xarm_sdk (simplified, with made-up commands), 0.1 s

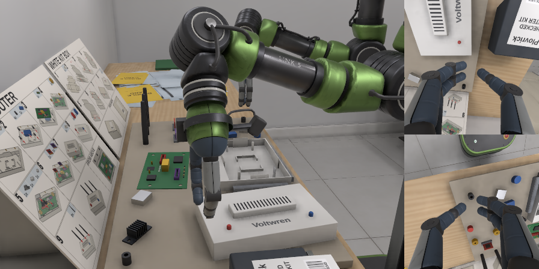R 389 -316 85, 2 17 -99, 10 98 17, 19, tips 0 -19 145, 12 17 147, -12 17 147. L 585 325 132, 0 0 -100, -3 100 0, 19, tips 0 19 145, 12 -17 147, -12 -17 147. Base. Camera 643 804 435, -10 -92 -38, -99 11 -1
right.set_servo_cartesian([389.1, -316.3, 84.8, 170.1, 0.0, 174.4])
right.set_gripper_position(128)
right.move_thumb(0.0, -18.6, 145.3)
right.move_index(11.5, 17.5, 146.6)
right.move_middle(-11.5, 17.5, 146.6)
left.set_servo_cartesian([585.1, 324.5, 131.7, -179.9, 0.1, -178.4])
left.set_gripper_position(129)
left.move_thumb(0.0, 18.9, 144.9)
left.move_index(11.5, -17.4, 146.5)
left.move_middle(-11.5, -17.4, 146.5)
base.move(0.0, 0.0, 0.0)

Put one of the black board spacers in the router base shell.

right.set_servo_cartesian([389.2, -315.4, 64.7, 170.1, 0.1, 174.4])
right.move_thumb(0.0, -19.0, 145.1)
right.move_index(11.5, 17.3, 146.3)
right.move_middle(-11.5, 17.3, 146.3)
left.set_servo_cartesian([584.7, 325.2, 111.5, -179.8, 0.1, -178.4])
left.set_gripper_position(128)
left.move_thumb(0.0, 19.2, 145.0)
left.move_index(11.5, -17.2, 146.2)
left.move_middle(-11.5, -17.2, 146.2)
base.move(0.2, -0.2, 0.0)
